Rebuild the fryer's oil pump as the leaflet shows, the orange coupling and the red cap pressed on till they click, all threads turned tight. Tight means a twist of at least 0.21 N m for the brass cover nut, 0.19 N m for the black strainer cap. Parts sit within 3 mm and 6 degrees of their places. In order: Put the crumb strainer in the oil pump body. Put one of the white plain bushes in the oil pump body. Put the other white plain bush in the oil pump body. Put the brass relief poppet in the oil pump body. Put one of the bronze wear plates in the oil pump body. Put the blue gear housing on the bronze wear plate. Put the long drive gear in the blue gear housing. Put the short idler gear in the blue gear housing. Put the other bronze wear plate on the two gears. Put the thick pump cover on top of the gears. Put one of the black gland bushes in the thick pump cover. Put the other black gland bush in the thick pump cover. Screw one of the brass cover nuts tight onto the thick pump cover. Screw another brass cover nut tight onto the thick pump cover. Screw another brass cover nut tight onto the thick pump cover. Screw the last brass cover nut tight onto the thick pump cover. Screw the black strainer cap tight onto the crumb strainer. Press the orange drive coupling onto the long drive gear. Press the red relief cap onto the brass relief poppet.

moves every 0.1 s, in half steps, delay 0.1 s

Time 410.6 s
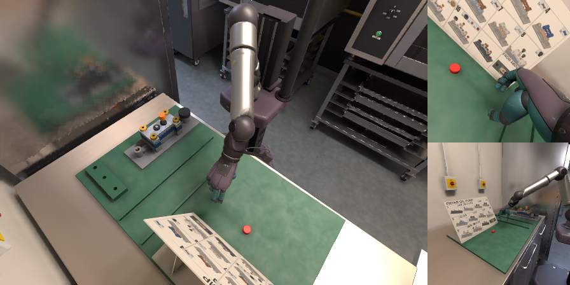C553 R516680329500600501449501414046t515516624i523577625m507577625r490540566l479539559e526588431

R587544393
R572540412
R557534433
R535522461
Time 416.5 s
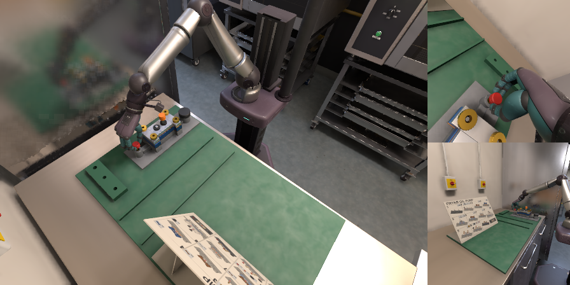C553 R428680384500600500449500414021t515527624i524563625m506563625r490542556l478542551e490595474

R502498501
hold
hold
hold
R503498500
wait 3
R503502500t500514496i498492498m500494497r500501500l500499500
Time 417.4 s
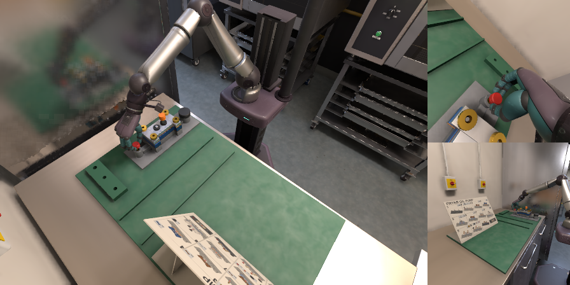C553 R428680384500600500449500414021t515527624i524563625m506563625r490542556l478542551e490594474

R503506500t501521494i498489497m500490496
R503512500499498502500t501522493i498488496
R503516500t502523493m500489496
R502518501
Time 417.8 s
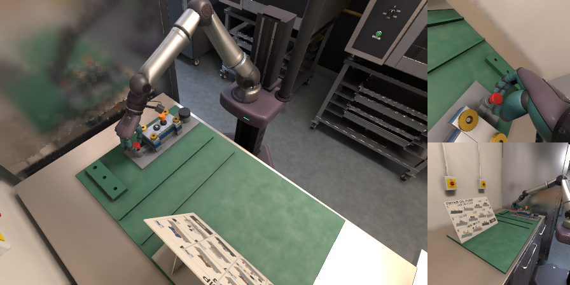C553 R428681383500600500449500414020t514528624i524563625m506563625r490543556l478541551e489595474

R502518501500500500500
R502518501
R502518501
R502516501
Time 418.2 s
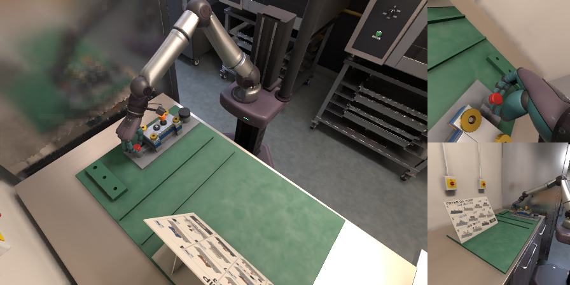C553 R428684383500600500449500414020t514528624i524562625m507563625r490543556l478541551e488596473

R502516501
hold
Rt504523493
hold
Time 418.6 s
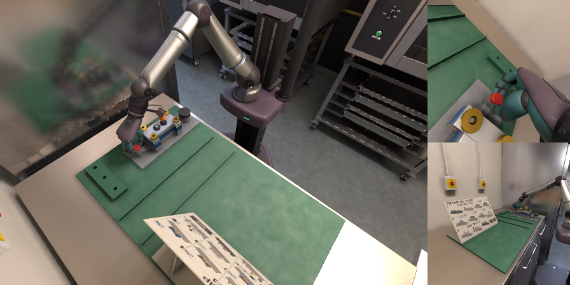C553 R428685383499600499449499414020t514527624i524562625m507563624r490543556l478541551e488596473

hold
R503506502
R503502502
R503496502
R503492502
R503492502
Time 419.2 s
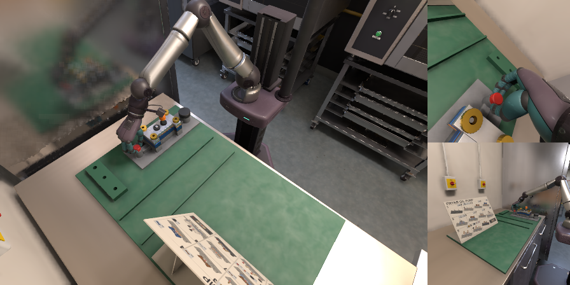C553 R428684383500600500449500414020t514528624i524562625m507563625r490543556l478541551e488596473

hold
hold
R502496501t503518495i498492498m499492497
R502498501t501506499i499497499m500497499
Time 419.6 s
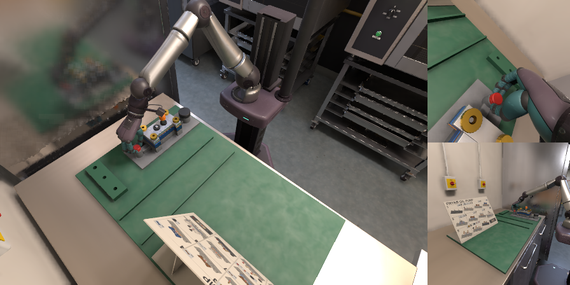C553 R428684383500600500449500414022t514527625i523563625m506564625r490543556l478541551e488596473

Rt500499500i500501500m500501500
Rt500497500i500503500m501503500
Rt500495500i500505500m500505500
R502494501t501489500i500513500m500513500r500498503l501499504
R503476502t501492500i500511500m500511500r500497504l501499503
R504452505i500507500m500507500r500499505l501498506
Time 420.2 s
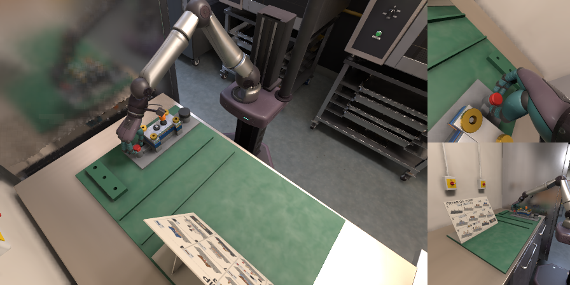C553 R428684383500600500449500414039t514519625i524572625m506573625r490542558l478541553e489595473

R507422520m500501500r500499503l500499503e531478526
R514400538t500501500l500500503e545470540
R523388565t500501500r500500502l500500502e563462556
R530390589r500500502l501499502
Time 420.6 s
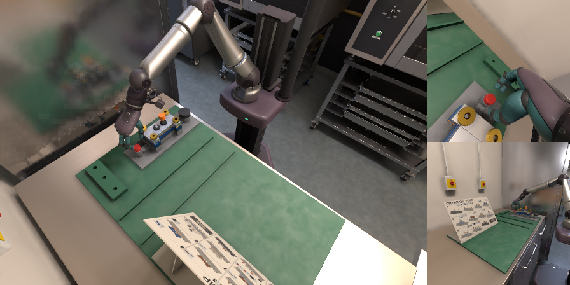C553 R429672387500600500449499414044t515517624i524576625m507576625r490540562l478540557e495591479

R537398606r500500502l501500502
R540408619r500500502
R542418626r500500502l500500501
R544428630r500500502
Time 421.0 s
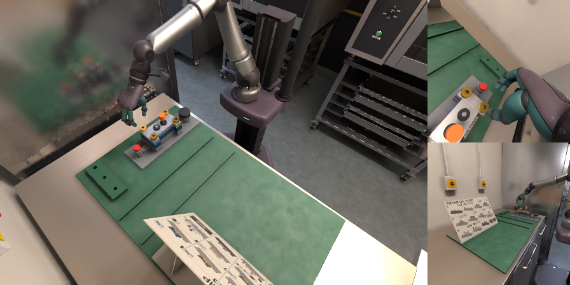C553 R434655404499600499449499414044t515518624i524576625m507576625r490540564l479539559e512584489

R546444631e612474538
R545460625e604482529
R538486605e583486510
R528506579e577476448
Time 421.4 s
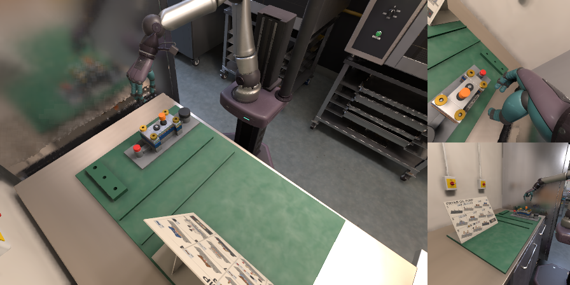C553 R441646424499600499449499414044t515518624i524576625m507576625r490540566l479539560e529580495

R516512548e555478431
Re532486442
hold
hold
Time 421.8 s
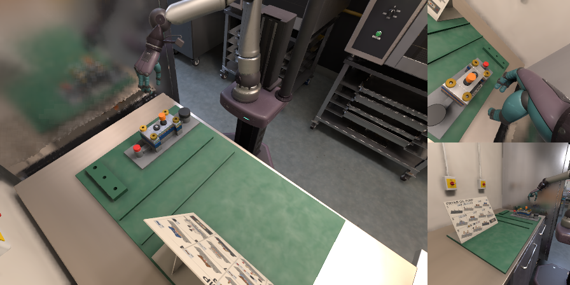C553 R443648432500600500449499414044t515518624i524576625m507576625r490540566l479539560e536577486

hold
hold
hold
hold
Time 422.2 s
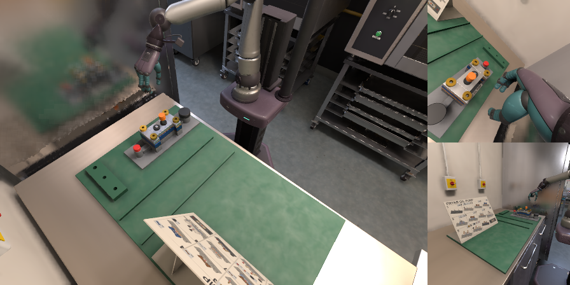C553 R443648432500600500449500414044t515518624i524576625m507576625r490540566l479539560e536577486

hold
hold
hold
hold
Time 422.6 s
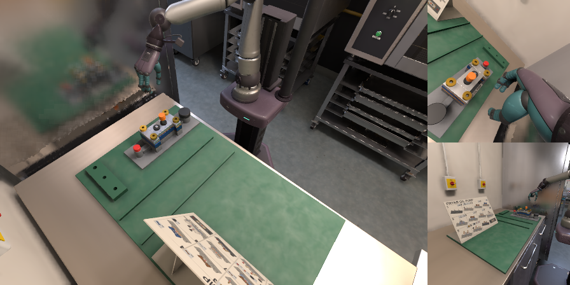C553 R443648432500600500449500414044t515518624i524576625m507576625r490540566l479539560e536577486

hold
hold
hold
hold
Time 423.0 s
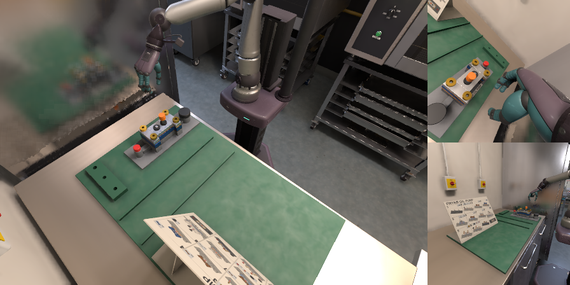C553 R443648432500600500449500414044t515518624i524576625m507576625r490540566l479539560e536577486

done
